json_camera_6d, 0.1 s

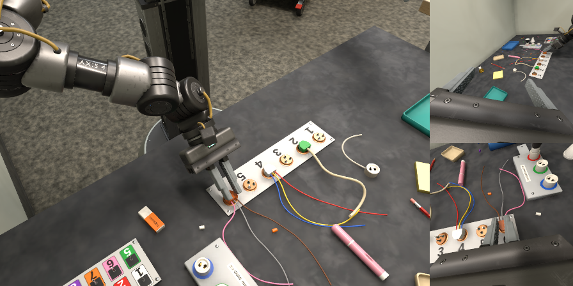R 34 99 674, 46 88 15, -80 48 -36, 13. L 481 -336 705, -22 91 -36, -83 2 56, 110. Base. Camera 625, -3 -63 -78
{"right": {"position": [0.034, 0.099, 0.674], "rotation": [0.386, -0.041, -0.921, -0.801, 0.480, -0.357], "gripper": 0.013}, "left": {"position": [0.481, -0.336, 0.705], "rotation": [-0.519, -0.423, -0.743, -0.826, 0.025, 0.563], "gripper": 0.110}, "base": [0.000, 0.000, 0.000]}

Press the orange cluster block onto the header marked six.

{"right": {"position": [0.031, 0.097, 0.673], "rotation": [0.407, -0.013, -0.913, -0.798, 0.481, -0.363], "gripper": 0.013}, "left": {"position": [0.482, -0.333, 0.704], "rotation": [-0.519, -0.420, -0.744, -0.826, 0.023, 0.563], "gripper": 0.110}, "base": [0.000, 0.000, 0.000]}
